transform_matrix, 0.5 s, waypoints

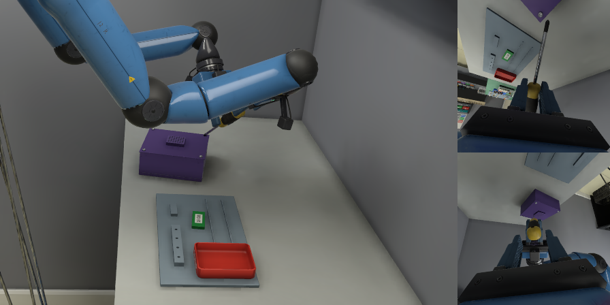R 587 -129 272, 0 77 -64, -99 -10 -13, 48. L 587 -35 201, 0 -59 -81, 100 0 0, 26. Base. Camera -184 -1237 735, 51 76 -40, 85 -51 11
right matrix: 0.163 -0.987 0.001 0.587 -0.632 -0.104 0.768 -0.129 -0.757 -0.126 -0.641 0.272; gripper: 0.048
left matrix: 0.000 1.000 0.005 0.587 0.806 0.003 -0.592 -0.035 -0.592 0.004 -0.806 0.201; gripper: 0.026
base: 0.000 0.000 0.000

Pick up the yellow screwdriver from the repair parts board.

right matrix: 0.164 -0.986 0.001 0.586 -0.632 -0.105 0.768 -0.128 -0.757 -0.127 -0.641 0.273
left matrix: 0.001 1.000 0.006 0.585 0.805 0.002 -0.593 -0.035 -0.593 0.005 -0.805 0.202; gripper: 0.000
